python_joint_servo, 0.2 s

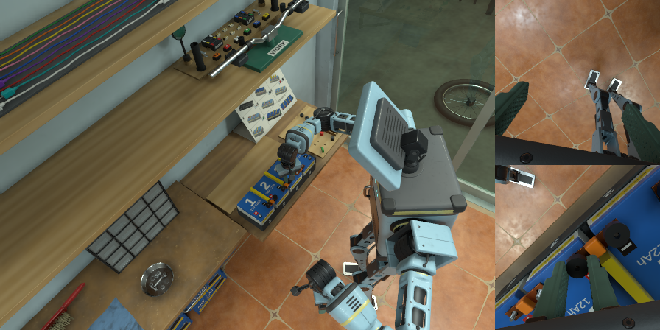R joints 77 38 -68 105 77 -102 126, 436 -182 128, 0 0 -100, 90 44 0, 23. L joints 115 81 -94 126 100 -99 -126, 312 381 229, 0 0 -100, 15 -99 0, 104. Torso joints 519. Base. Camera 357 728 1474, 17 -59 -79, -98 -10 -14
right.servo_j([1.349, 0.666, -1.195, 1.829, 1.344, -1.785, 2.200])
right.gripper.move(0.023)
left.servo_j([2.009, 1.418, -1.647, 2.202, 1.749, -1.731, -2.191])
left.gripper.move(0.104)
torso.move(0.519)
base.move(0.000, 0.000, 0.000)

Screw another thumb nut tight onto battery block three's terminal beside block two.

right.servo_j([1.322, 0.661, -1.157, 1.829, 1.333, -1.805, 2.628])
right.gripper.move(0.000)
